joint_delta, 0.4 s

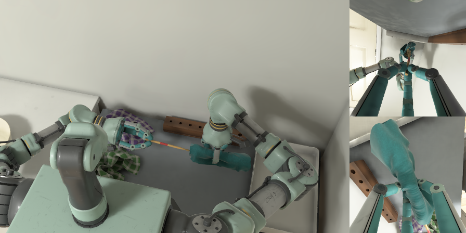R joints 64 36 -65 102 119 -129 -24, 491 -185 100, -1 0 -100, -65 76 1, 9, tips 0 -11 145, 15 10 146, -9 2 144. L joints 38 37 -52 89 -66 62 29, 480 35 123, 0 -99 -15, 77 9 -63, 2, tips 0 8 147, 9 -5 148, -8 -4 147. Torso joints 386. Camera -302 -239 1205, 63 15 -76, 24 -97 0

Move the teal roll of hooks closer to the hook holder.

R500500500500500500500491t500508496i487491492m511497495 L505479490499490479518498t500492496i490506494m510506494
